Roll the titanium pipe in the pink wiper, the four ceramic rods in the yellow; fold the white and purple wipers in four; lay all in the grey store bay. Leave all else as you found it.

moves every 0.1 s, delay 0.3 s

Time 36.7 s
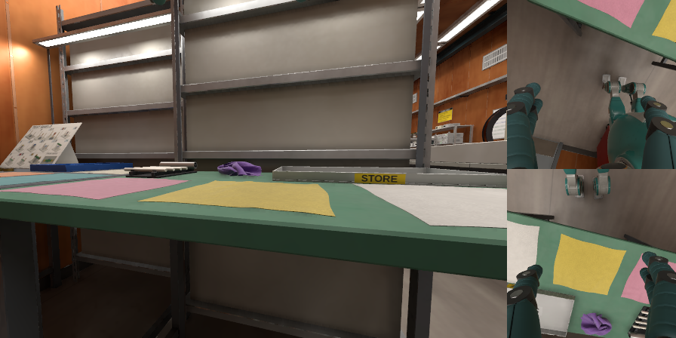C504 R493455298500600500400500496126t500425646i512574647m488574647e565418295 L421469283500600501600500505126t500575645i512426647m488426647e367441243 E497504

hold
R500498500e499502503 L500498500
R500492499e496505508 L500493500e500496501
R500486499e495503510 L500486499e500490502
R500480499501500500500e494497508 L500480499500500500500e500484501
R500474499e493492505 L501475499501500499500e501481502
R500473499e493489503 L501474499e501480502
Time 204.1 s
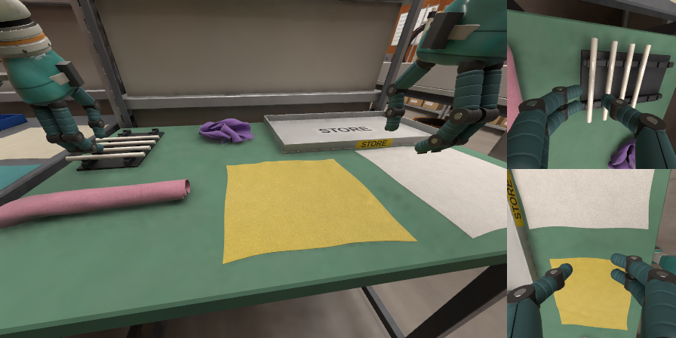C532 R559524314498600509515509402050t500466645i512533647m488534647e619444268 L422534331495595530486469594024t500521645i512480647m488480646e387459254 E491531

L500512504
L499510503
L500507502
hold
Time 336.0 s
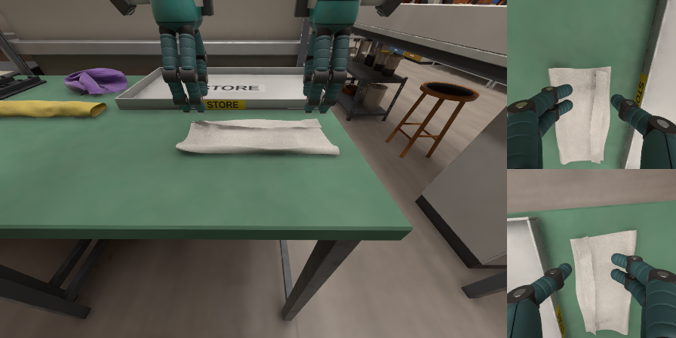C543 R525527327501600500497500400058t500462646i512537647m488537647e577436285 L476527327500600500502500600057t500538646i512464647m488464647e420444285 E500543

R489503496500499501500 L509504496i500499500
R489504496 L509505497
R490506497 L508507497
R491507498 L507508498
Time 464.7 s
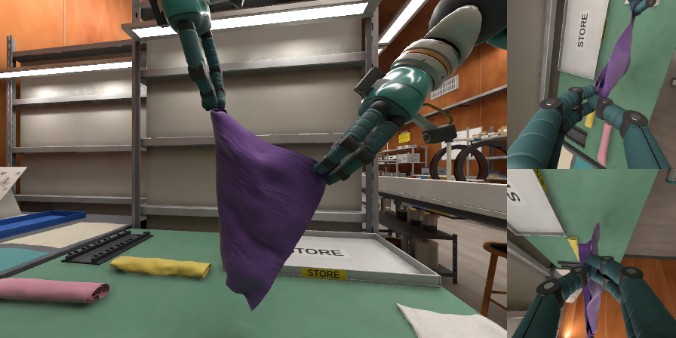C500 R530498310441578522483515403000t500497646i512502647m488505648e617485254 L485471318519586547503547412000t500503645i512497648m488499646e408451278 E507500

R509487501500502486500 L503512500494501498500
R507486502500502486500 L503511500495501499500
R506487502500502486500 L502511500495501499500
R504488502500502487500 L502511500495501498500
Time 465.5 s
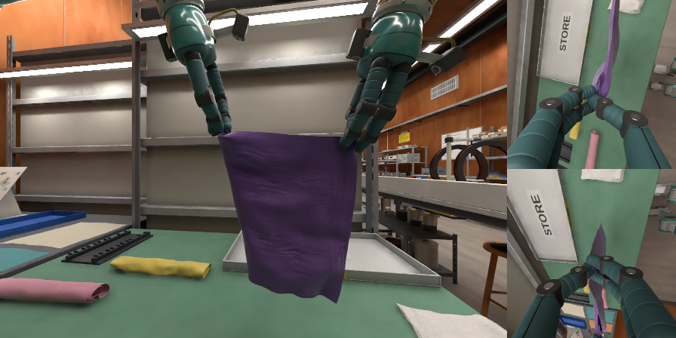C500 R539487312479594525485522404000t500497646i512501647m488505648e608466261 L487482318525591532502533405000t500503645i512497648m488499646e408458280 E507500

R500499500
hold
hold
R500500500 L500500500
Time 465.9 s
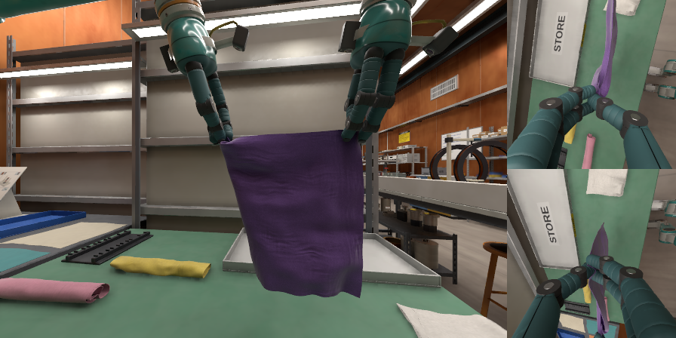C500 R540484312489596525486524404000t500497646i512501647m488505648e604461262 L488484318526592528502529404000t500503645i512497648m488499646e408459280 E507500

hold
hold
hold
hold
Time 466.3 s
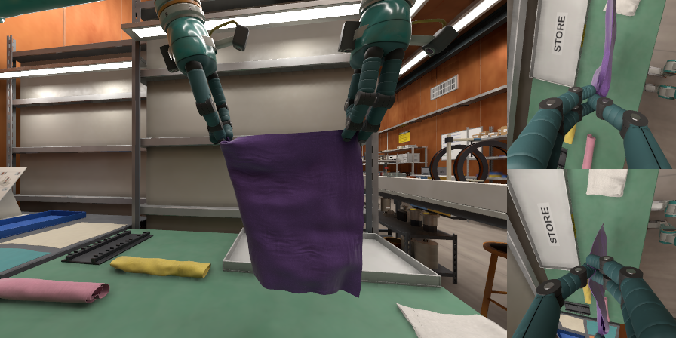C500 R540484312489596525486524404000t500497646i512501647m488505648e604461263 L488484318527592528502529404000t500503645i512497648m488499646e408459280 E507500

hold
hold
L500500500499496500500
L500500500498492499500
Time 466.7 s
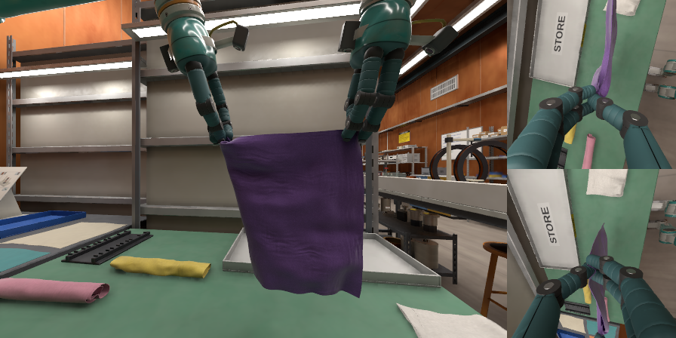C500 R540484312489596525486524404000t500497646i512501647m488505648e604461262 L488484318526592528502529404000t500503645i512497648m488499646e408459280 E507500

L501500500496487497500
L500500500495484496500
L500500500495483496500
L500500500495483496500
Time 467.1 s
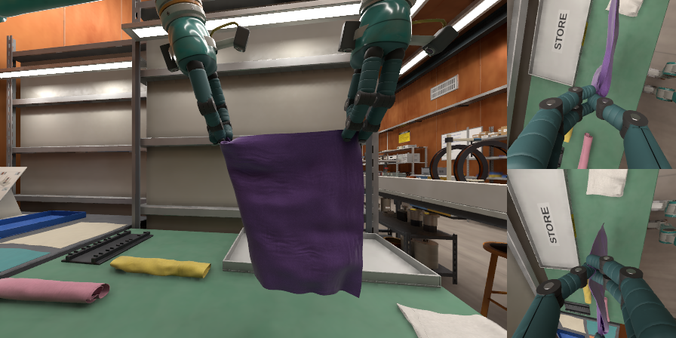C500 R540484312489596525486524404000t500497646i512501647m488505648e604461262 L488484318526592529508527404000t500503645i512497648m488499646e408459280 E507500

L500500500495483496500
L500500500495483497500
L500500500495483497500
L500500500496483496500
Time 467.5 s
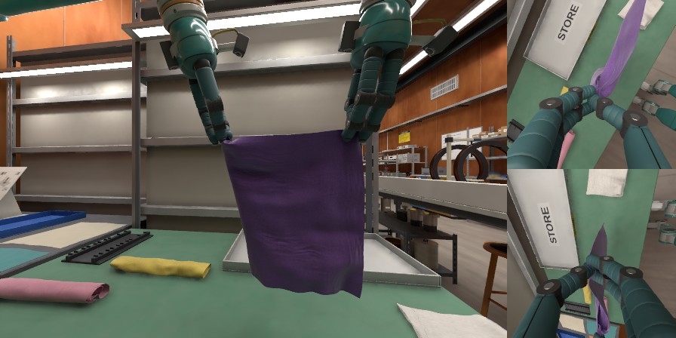C500 R540484312489596525486524404000t500497646i512501647m488505648e604461262 L488484318525593528533519408000t500503645i512497648m488499646e409459280 E507500

L500500500496483496500
L500500500495483496500
L500500500495483496500
L500500500495483496500
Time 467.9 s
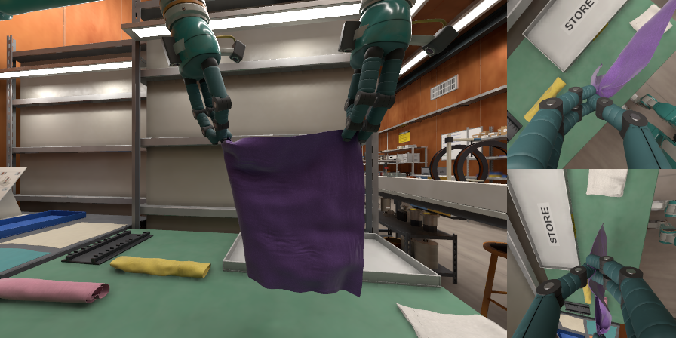C500 R540484312489596525486524404000t500497646i512501647m488505648e604461262 L488484318523593528557510418000t500503645i512498648m488499646e410458281 E507500

L500500500495482497500
L500500500495482497500
L500500500495483496500
L500500500496483496500e500495499
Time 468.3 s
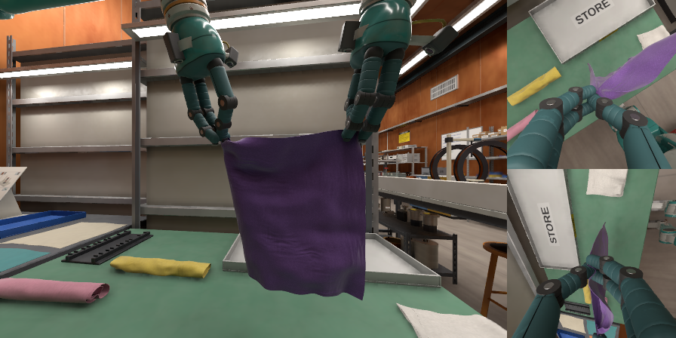C500 R540484312489596525486524404000t500497646i512501647m488505648e604461262 L488484318522594527576500435000t500503645i512498648m488499646e410457281 E507500

L500500500496483496500
L500499500496483496500
L500499500496483497500
L500500500496483497500
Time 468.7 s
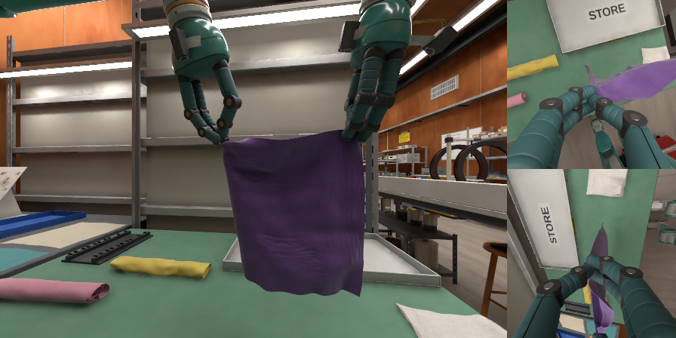C500 R540484312489596525486524404000t500497646i512501647m488505648e604461263 L488485318521594526590491458000t500503645i512498648m488499646e411456281 E507500

L500500500496482497500
L500500500496482497500
L500500500496483497500
L500500500496483497500
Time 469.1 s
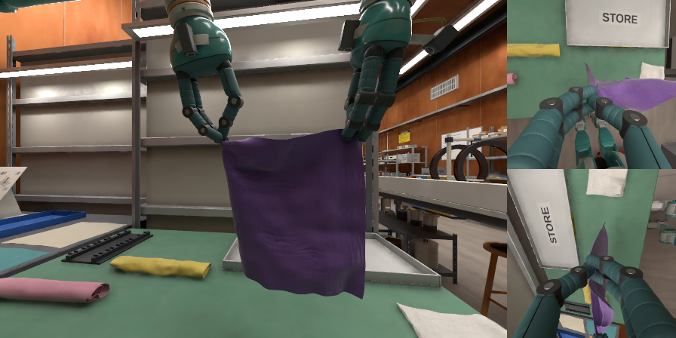C500 R540484312489596525486524404000t500497646i512501647m488505648e604461263 L488484318520595525598483487000t500502645i512498648m488498646e412455281 E507500

L500500500496482497500
L500500500497482496500
L500500500497483496500
L500500500496483497500
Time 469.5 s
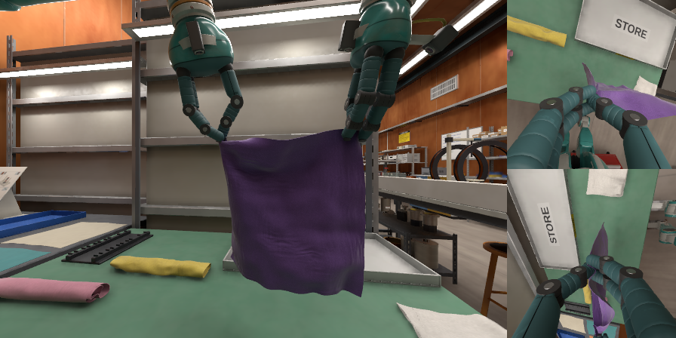C500 R540484312489596525486524404000t500497646i512501647m488505648e604461263 L488484318518595525597479511000t500502645i512498648m488498646e412454281 E507500

L500500500496483497500
L500500501496483497500
L499500501496482497500
L499500500496483497500
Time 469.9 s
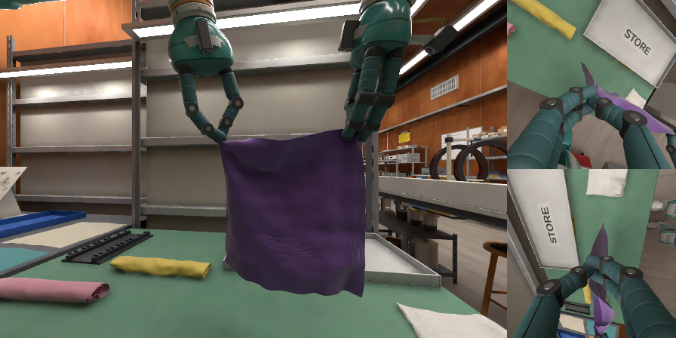C500 R540484312489596525486524404000t500497646i512501647m488505648e604461263 L488484318517595524589475537000t500502645i512498648m488498646e413453281 E507500

L500500499497487497500
L500500500498491498500
L500500500499495499500
hold
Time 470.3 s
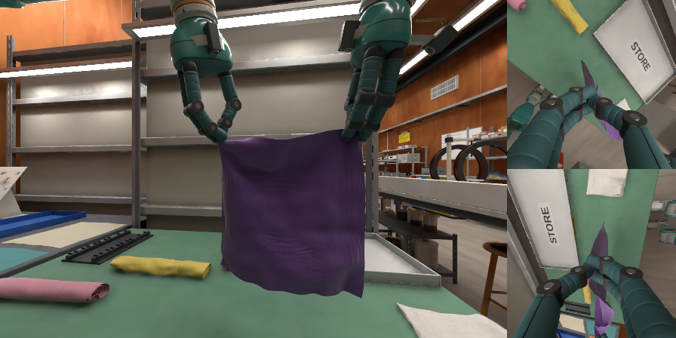C500 R540484312489596525486524404000t500497646i512501647m488505648e604461263 L487484318516596523573473562000t500502645i512498648m488498646e413453281 E507500

hold
hold
hold
hold
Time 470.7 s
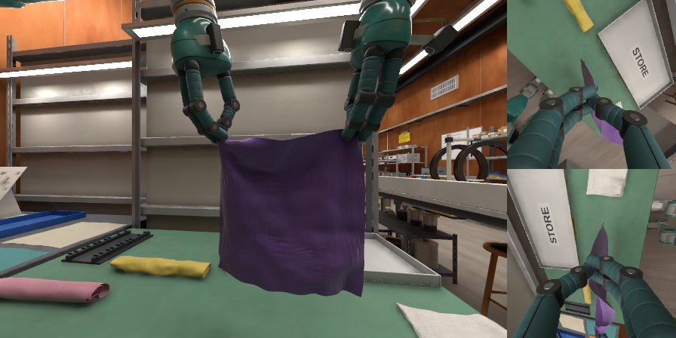C500 R540484312489596525486524404000t500497646i512501647m488505648e604461263 L488484318516596523569473567000t500502645i512498648m488498646e413453281 E507500

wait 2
R500502498e503496497 L499503498499498500500
R500504495499500500500e504494495 L498505495498495499500
R501505492498499500500e505496495 L497507493497492499500
R500507491498499500500e505497495 L497508491496490499500
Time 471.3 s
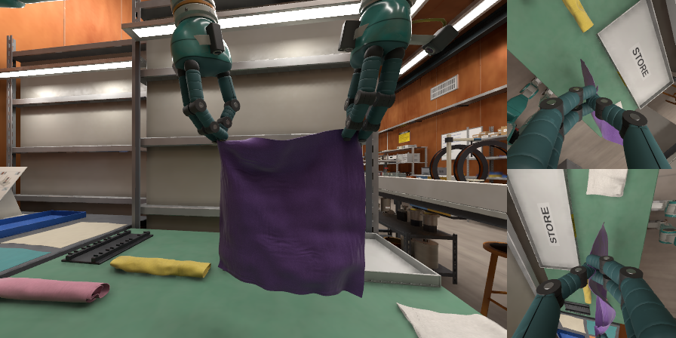C500 R540484312489596525486524404000t500497646i512501647m488505648e604461263 L488484318516596523569473567000t500502645i512498648m488498646e413453281 E507500

R500509490497500500500 L497511491495489499500
R500507490497500501500 L497509491495489498500
R500508490497499501500 L497509490495489498500
R500508490497500500500 L497509490495489498500
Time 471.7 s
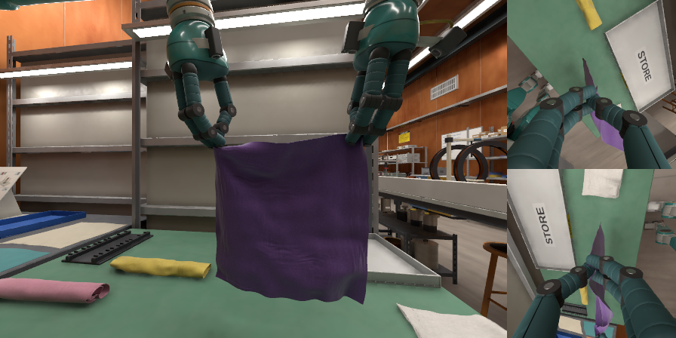C500 R540487309489597523487522403000t500497646i512501647m488505648e606460261 L487488315515597520561475575000t500502645i512498648m488498647e412454280 E507500

R500508490497500500500 L497509491495489499500
R501508490497500500500 L497509491496490499500
R501506492 L498507493497492499500
R500504495499499500500 L498505495497495499500
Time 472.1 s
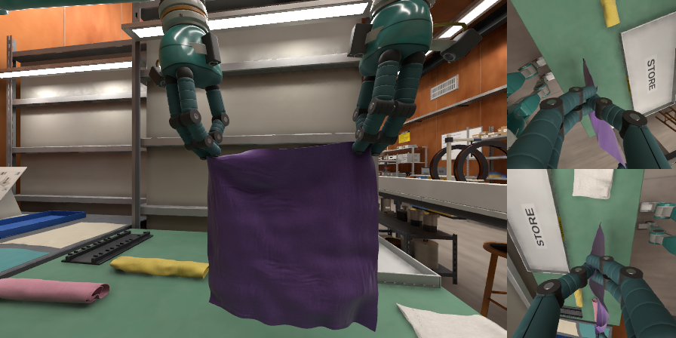C500 R540490304488597519487517402000t500497646i512501647m488505648e608461260 L485492310515598516546479586000t500502645i512498648m488498647e409455279 E507500

L499503497498497500500
R500501499499500500500
R500500500 L500500500500500500500
hold
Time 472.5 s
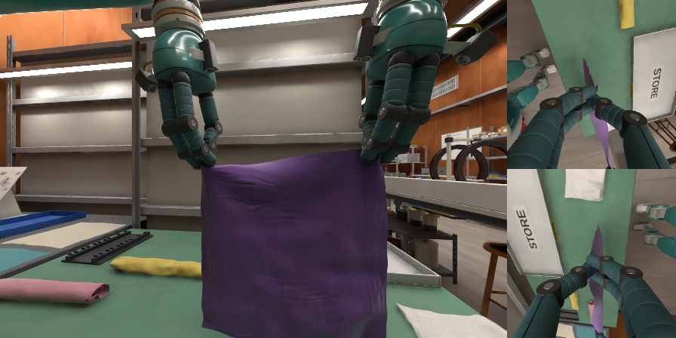C500 R540493301488598516487515402000t500497646i512501647m488505648e609463259 L484495307515598513535483592000t500502645i512498648m488498647e408456279 E507500

hold
hold
hold
hold
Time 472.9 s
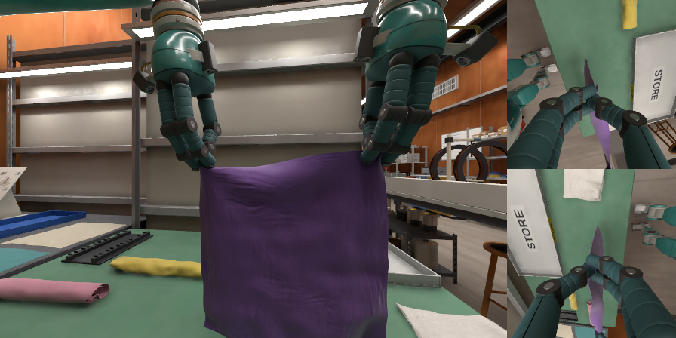C500 R540493301488598515487514402000t500497646i512501647m488505648e609463259 L484495307515598512534483593000t500502645i512498648m488498647e407456279 E507500

E498511
E492536
E484568
E478591
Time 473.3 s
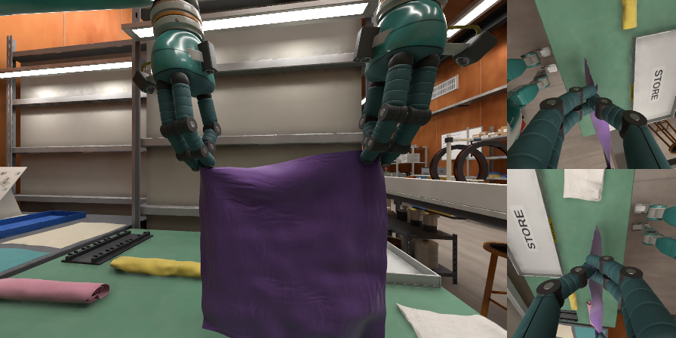C500 R540493301488598515487514402000t500497646i512501647m488505648e609463259 L484495307515598512534483593000t500502645i512498648m488498647e407456279 E507500

E477595
E481577
hold
hold
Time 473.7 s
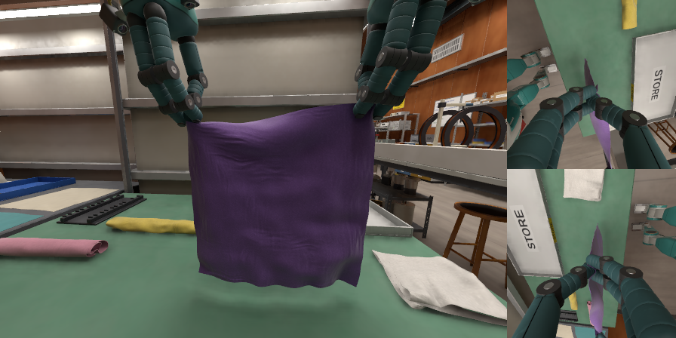C511 R534491305488598515489514402000t500497646i512501647m488505648e603461264 L477493310515598512533483593000t500502645i512498648m488498647e401455281 E504513

hold
hold
hold
hold
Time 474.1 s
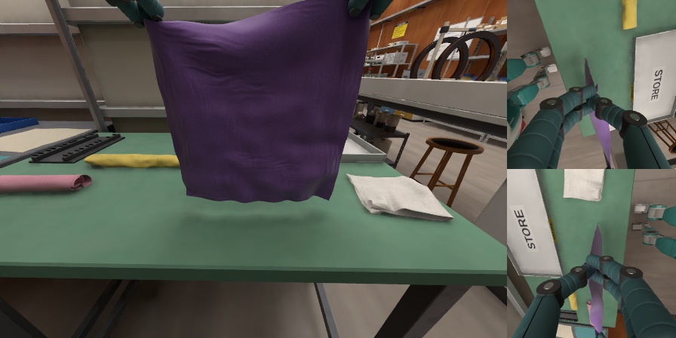C528 R528481308487598514498514401000t500497646i512501647m488505648e601451274 L471483308513598514524483596000t500502645i512498648m488498647e398445272 E500528

hold
R500504504501500500500 L500503505501500500500
R500508510502500500500 L500507511502500500500
R500512516503500500500 L500512516503499500500
R500514519503501500500 L501515519504499500500
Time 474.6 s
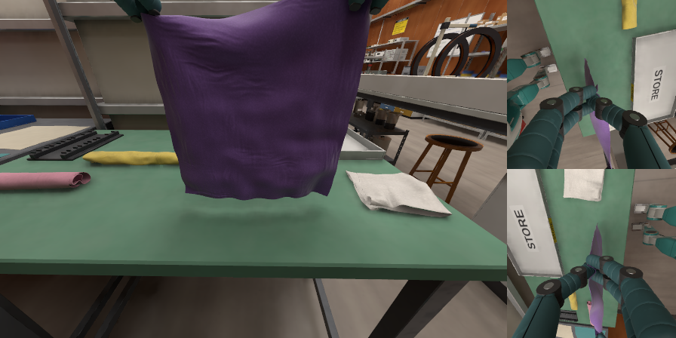C528 R528481309487598514498514401000t500497646i512501647m488505648e601451275 L471483308513598514524483596000t500502645i512498648m488498647e398445272 E500529

R500516520503501500500 L500516520504500500500
R500517520503500500500 L500517520503500500500
R500517519503500500500 L500517520503499500500
R500517519503501500500 L500517520503499500500
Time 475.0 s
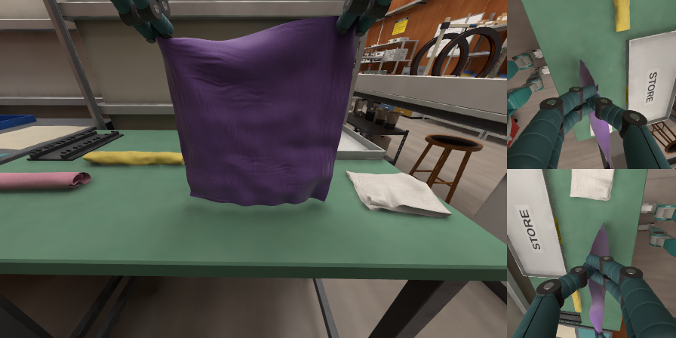C528 R528486315487598518498517402000t500497646i512501647m488505648e600454276 L471488315513598518523480595000t500502645i512498648m488498647e399447273 E500529

R501518519503501500500 L500517519503500500500
R500518519504500500500 L500518519503500499500
R500518519503500500500 L500518519503499500500
R500518519503500500500 L500518519503499500500
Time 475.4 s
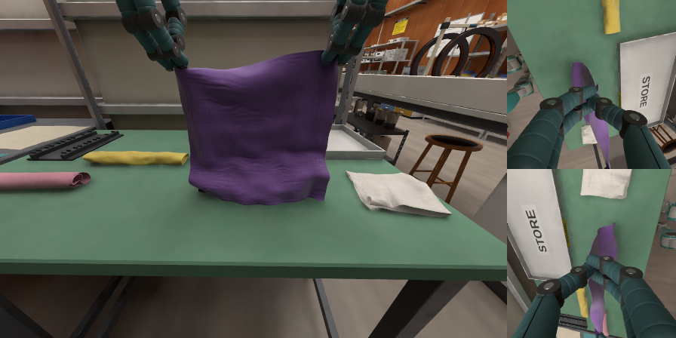C528 R528493324487597522497521402000t500497646i512501647m488505648e599458277 L471495324513597522523476594000t500502645i512498648m488498647e400451275 E500529

R500518519503501500500 L500518518503500500500
R500519518503501500500 L500519518503500500500
R500518518503500500500e497506503 L500518518503499500500
R500518518503500500500 L500519518503499500500
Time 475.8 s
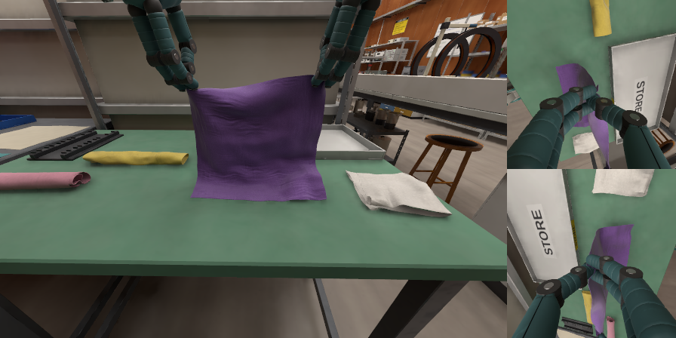C528 R528501332487596526497526403000t500497646i512501647m488505648e597462278 L471503332513596526522472593000t500502645i512498648m488498647e402456277 E500529

R500519518 L500520518503500500500
R500518517503500500500 L500518518503500500500
R501519517503501500500 L500519517502499500500
R500519516502501500500 L500519516502499500500e507507503
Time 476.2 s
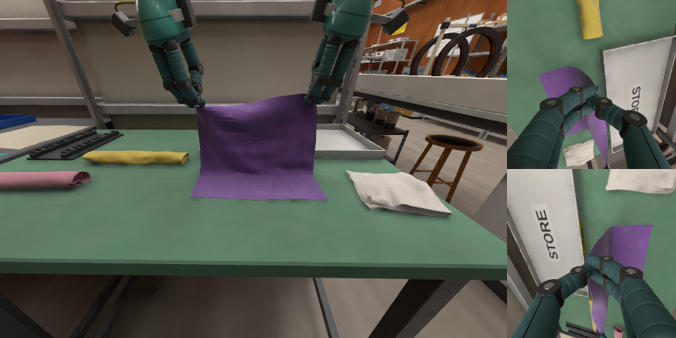C528 R528509340487595530496529405000t500497646i512501647m488505648e595466280 L471511340513595530522468592000t500502645i512498648m488498647e405461279 E500529

R500515513502500500500 L500515513502500500500
R500510509 L500509509502500500500
R500506504501500500500 L500506504
hold
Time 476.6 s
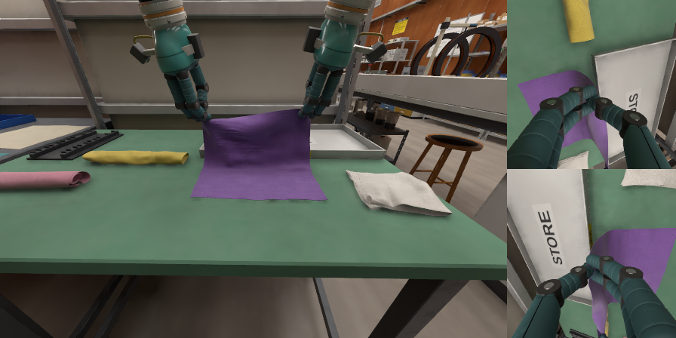C528 R527518349487593533496533406000t500497646i512501647m488505648e592471281 L471520348512594533521465591000t500502645i512498648m488498647e408465281 E500529

hold
hold
hold
R501500495 L500501496
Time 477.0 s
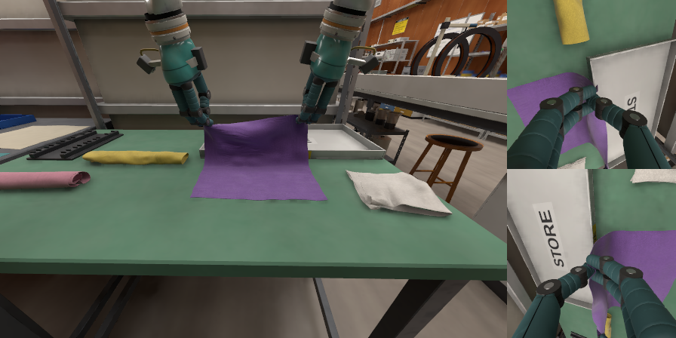C528 R527520350487593534496534406000t500497646i512501647m488505648e592472281 L471522350513593534521464591000t500502645i512498648m488498647e409466281 E500529

R501500490 L500502491501500500500
R501501485501500500500 L500503487
R500503481 L500504484501500500500
R501505480501501500500 L500505483
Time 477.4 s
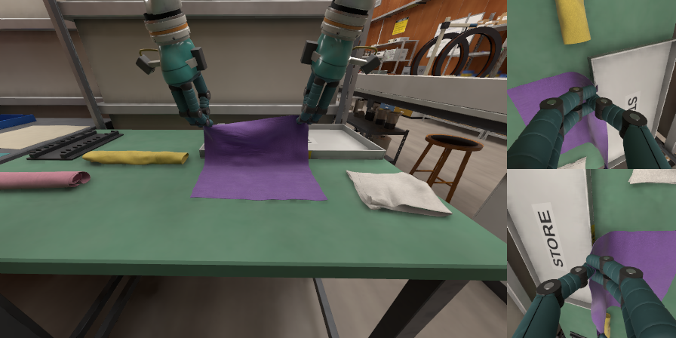C528 R528520349487593534496534406000t500497646i512501647m488505648e592472281 L471522349513593534521464591000t500502645i512498648m488498647e408466281 E500529

R501505480501501500500 L500506484501500500500
R501506480501500500500 L499507484
R500508480 L500508484
R501510481501500500500 L500509484501499500500
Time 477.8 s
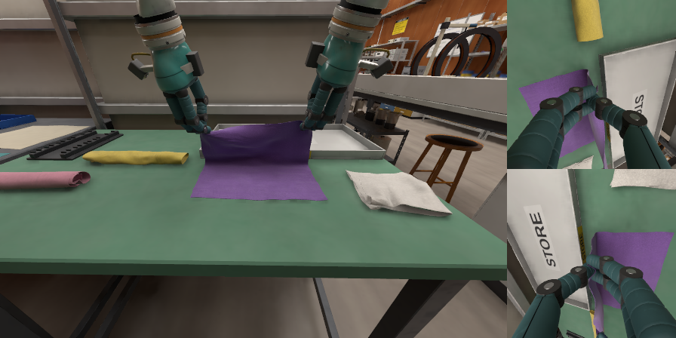C528 R528522341487592536495536407000t500497646i512501647m488505648e597472278 L471524342513592536521462590000t500502645i512498648m488498647e404467279 E500529

R501510482 L500509485
R501512483 L500510486501500500500
R501512484501500500500 L500511487
R501514484502500499500 L499512487501500501500
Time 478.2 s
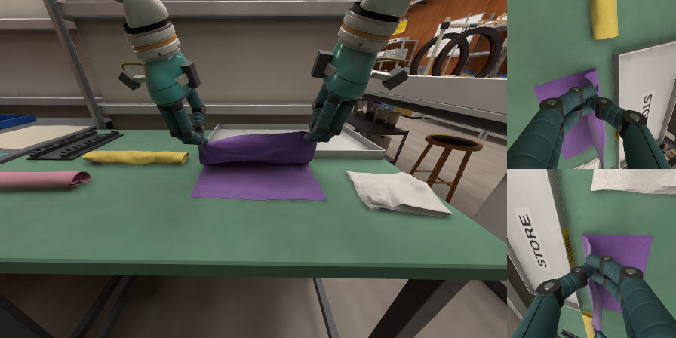C528 R528525332487592538495537407000t500497646i512501647m488505648e602474276 L471528335512592538520461590000t500502645i512498648m488498647e401468277 E500529

R500514485 L499513488502500501500
R500515486501501499500 L500514489502500501500
R501516487502501499500 L500514489502499501500
R500516487502500499500 L500515489
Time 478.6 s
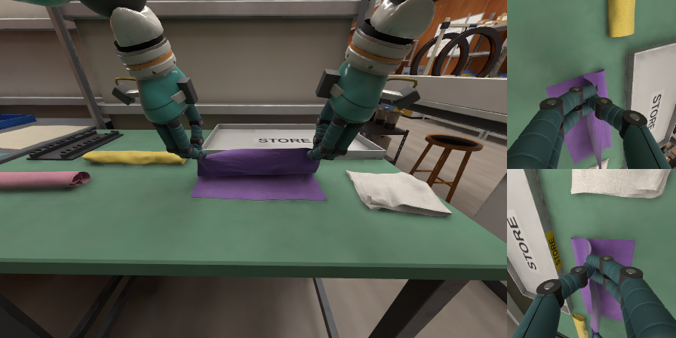C528 R529531325488591539495539408000t500497646i512501647m488505648e605477273 L471532329512591539521459589000t500502645i512498648m488498647e398470276 E500529

R500516488501500499500 L500515490501500502500
R500513491501500499500 L500511493
R500510494501500499500 L500508496501500501500
R500505497 L500505498
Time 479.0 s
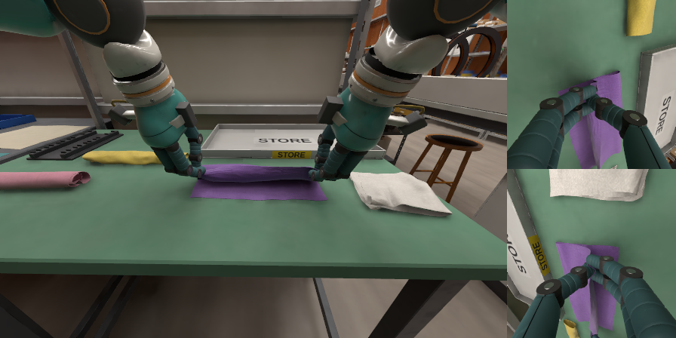C528 R529538320489590542495541409000t500497646i512501647m488505648e606481272 L471539325510590541521457588000t500502645i512498648m488498647e397474275 E500529

hold
hold
R500501499502500500500 L500500499502499500500
R500502498505500499500 L500501498505498500500
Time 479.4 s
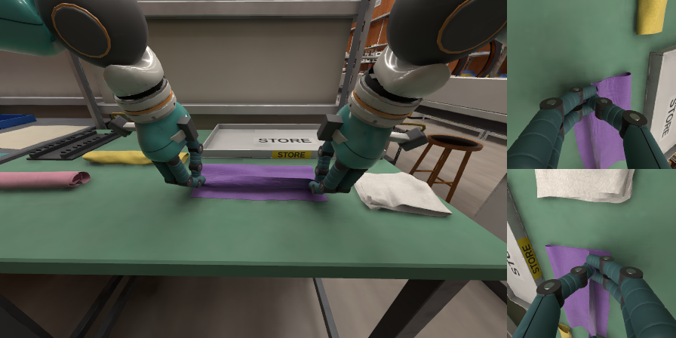C528 R529541317490590543496542410000t500497646i512501647m488505648e606484271 L471542323509590543522457587000t500502645i512498648m488498647e397476275 E500529

R500502497507501499500 L500503497507498500500
R500502497509501500500 L500503497509498500500
R500502496510501500500 L499503496510497500500
R500503496510501499500 L500503496510497499500
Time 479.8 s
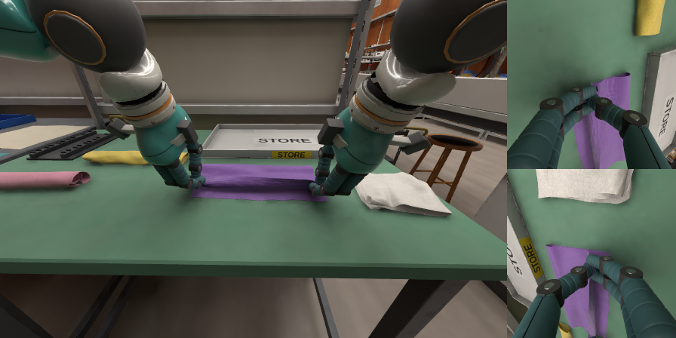C528 R529542317491588547496547412000t500497646i512501647m488505648e607484271 L471542322508588547520452586000t500502645i512498648m488498647e397477274 E500529

R500503497508501499500 L500502497508498499500
R500501498505501500500 L500501498505498500500
hold
hold
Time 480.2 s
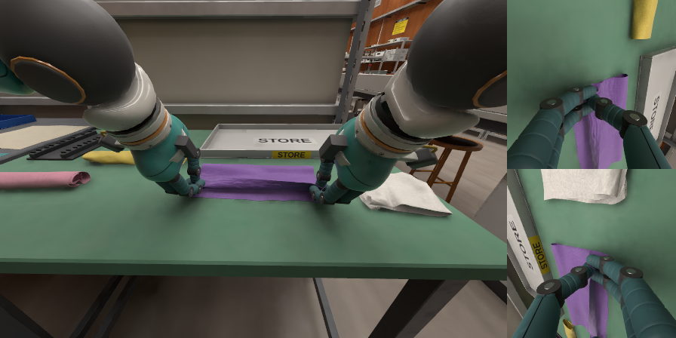C528 R529543316492580559495559419000t500497646i512502647m488506648e607488269 L471543321507580559516441579000t500502645i512498648m488498647e396481273 E500529

L500501500
hold
hold
hold
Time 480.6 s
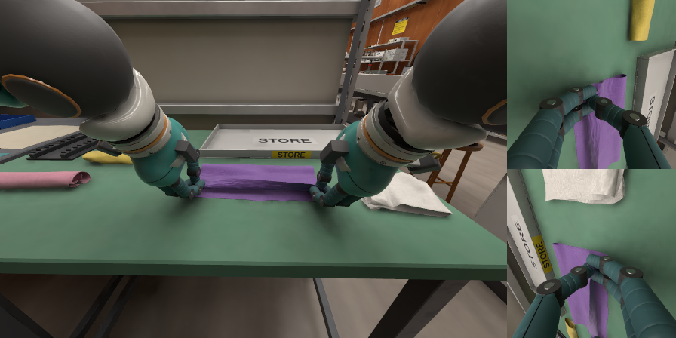C528 R529543315493579561494561421000t500497646i512502647m488506648e607489269 L471543321506578562515438577000t500502645i512498648m488498647e396483273 E500529

Rt500512494i500491495m500489495 Lt500492495i500509495m500508496
R500500500501500499500t500500497i500502497m500499497 L500499500t500502498i500499497m500498498
R500499500t500487499i500513499m500509498 Lt500514501i500487499m500487500
R500499499500500500500t500483500i500517500m500513499 L499499499t500518501i500483499m500483500e499496500
R500499499t500482501i500517501m500514500 L500498498t500515502
R500499498t500491501i500509501m500508501 L500498498
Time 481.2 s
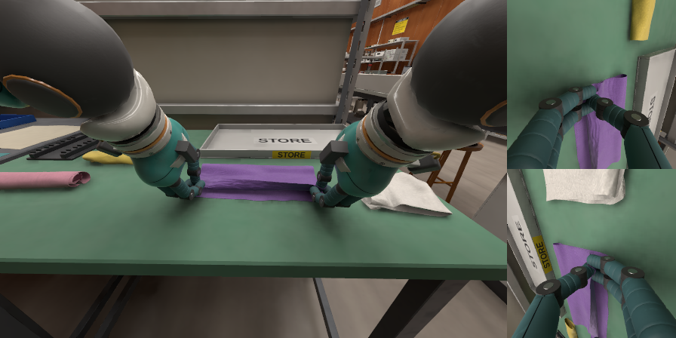C528 R529543315493578562495562421000t500497645i512503646m488506647e607489269 L471543321506579562515438577000t500504644i512498646m488497646e397483273 E500529

R500499497t500497500i500503500 L500500496
R500499495 L500500495
R500500493499500500500t500501500 L500500492
R500500492498499500500 L500499489498500500500
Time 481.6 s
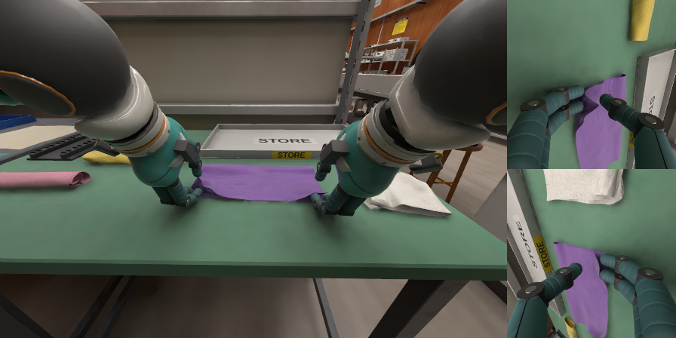C528 R529543315493578562495561421023t500479646i512520647m488519647e607489269 L471543320506579562515438577021t500520646i512482646m488481646e396482273 E500529

R500499491497499500500m500499500 L500499488496501500500
R500498490496500500500 L500498488496501500500
R501498489494500500500 L499497487495500500500
R502496490493499500500 L498495487493500500500
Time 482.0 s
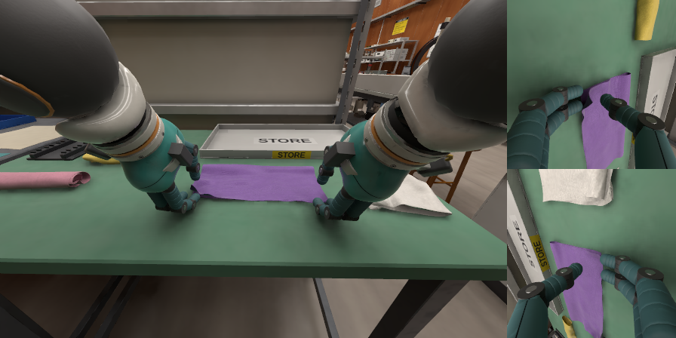C528 R529542312493580560495560420023t500480645i512519647m488520647e608489268 L471543316507580560515440578022t500520646i512481646m488481646e396482273 E500529

R503491491492499500500 L497491488492501500500
R504486492491499500500 L496487490491501500500e495482499
R506482494490499500500 L494482493489501500500e494477499
R507479497489499500500 L494479495489501500500e494477498
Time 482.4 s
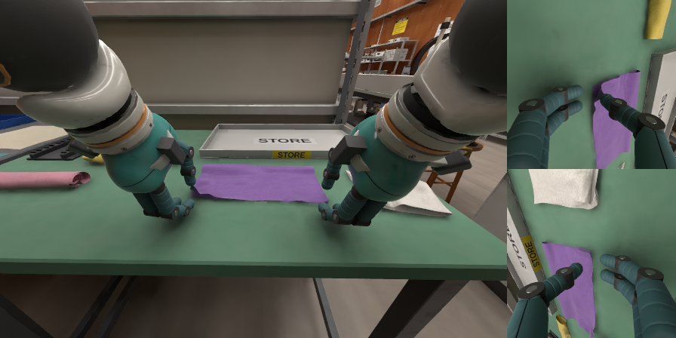C528 R530540306492585551496551414022t500480645i512519647m488519647e609486268 L470540310507585552516448584022t500520646i512481646m488481646e394479272 E500529

R505480499490499500500 L495479498490501500500
R504482500493500500500 L496482500492501500500
R502490500496500500500 L497490500
hold
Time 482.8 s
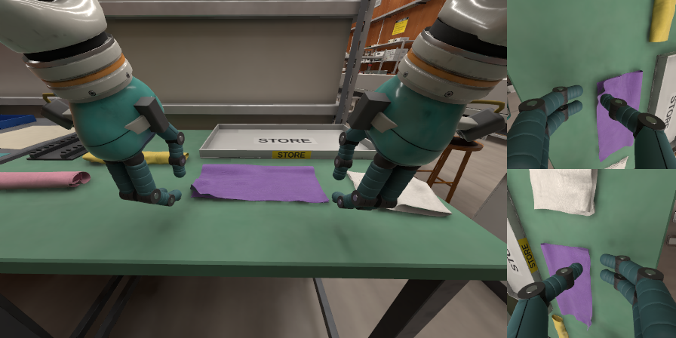C528 R532533304492592539497539408022t500480645i512519647m488519647e611479268 L468533307508592539517460590022t500520646i512481646m488481646e392471272 E500529

hold
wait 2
R497501503499504501500t500496500i500504500m500504500
R493501505497509502500t500488500i500512500m500513500
R489500507496513502500t500480500i500520500m500521500
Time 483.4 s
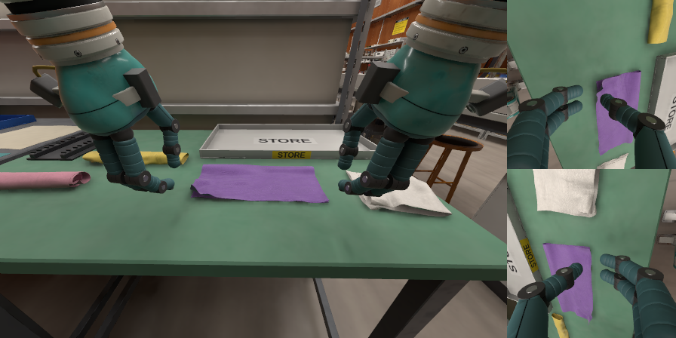C528 R533529304492593535497534406022t500480645i512519647m488519647e611475268 L467530307508594535518465592022t500520646i512481646m488481646e391468271 E500529

R486500509496516503500t500475500i500525500m500526500
R485501510496517504500t500479500i500521500m500521500
R485502510496517504500
R486502510496517504500
